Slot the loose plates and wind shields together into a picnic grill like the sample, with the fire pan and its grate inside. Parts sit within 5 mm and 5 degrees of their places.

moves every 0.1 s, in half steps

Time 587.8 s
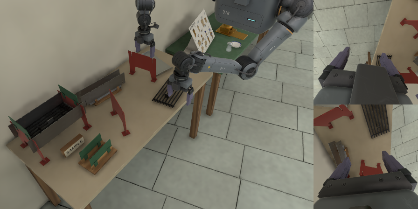C545 R484708561500600500580500440094e488590618 L528711470500600500420500560094e608686499

R500500500500500500460
R499502504500498500460
R500504508500492500460
R497508518500484500500
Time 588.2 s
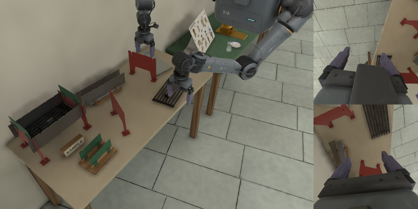C545 R484708563500600500582500443083e488590619 L528711470500600500420500560094e608686499

R496512528500476500460
R494516536500470500460
R493518540500466500470
R493518542500464500500
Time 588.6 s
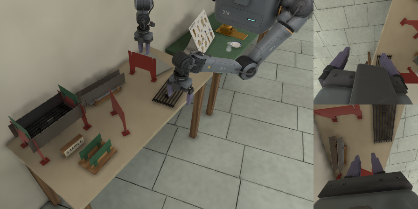C545 R483712571500600500593500464032e489592625 L528711470500600500420500560094e608686499

R494520542500464500500
R493520542500464500500e508496515
R493518542500464500500
R493516542499464502500
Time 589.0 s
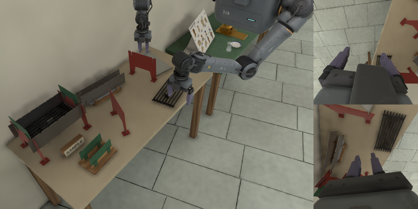C545 R481716579501600500599499488032e491592629 L528711470500600500420500560094e608686499

R494518542499464502500
R494520544502462501500
R492518543502462501500
R493518542500464500500
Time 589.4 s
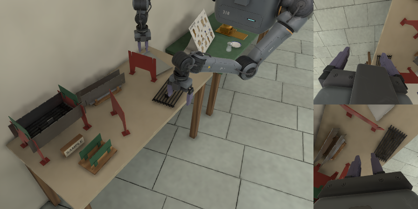C545 R480720589500600500598500520032e492590631 L528711470500600500420500560094e608686499

R493518542500464500500
R493518542500464500500e503492497
R493518542500464500500e501492496
R494518542500464500500e501496498
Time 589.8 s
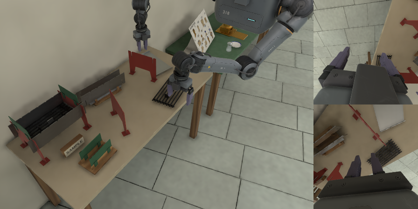C545 R478725599500600500589500547032e493589631 L528711470500600500420500560094e608686499

R494520542500464500500e501500498
R493520542500464500500
R493518540500464500500
R493518542500464500500
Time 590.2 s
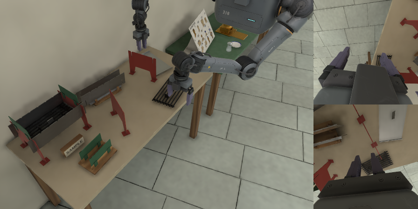C545 R477729608500600500572500569032e493589631 L528711470500600500420500560094e608687499

R494518542500464500500
R495518540500466500500
R494516538500468500500
R496514530500474500500
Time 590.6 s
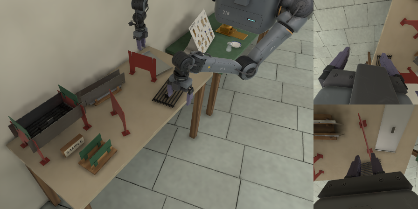C545 R475733617501600500552500585032e492590631 L528711470500600500420500560094e608687499

R497508520499484502500
R499504510500492500500
R499502502500496500500
hold
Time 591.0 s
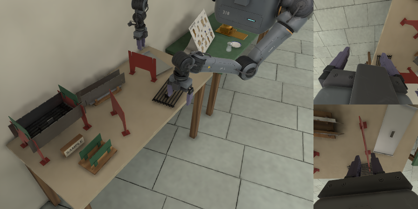C545 R475734619500600500547500588032e492591632 L528711470500600500420500560094e608687499

R500500500
hold
R498504499 L500506500
R500520500e497518495 L500520500e500518500
R500534500e498532493 L500534500e500536500
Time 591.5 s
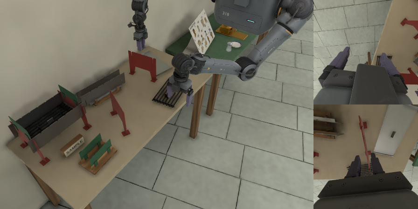C545 R475737619500600500547500588032e491593631 L528714470500600500420500560094e608688499

R500538500e501538496 L502538501e498542499
R500530500e502532501 L500530500e500534500
R500518500e500518500 L500518500e500518500
hold
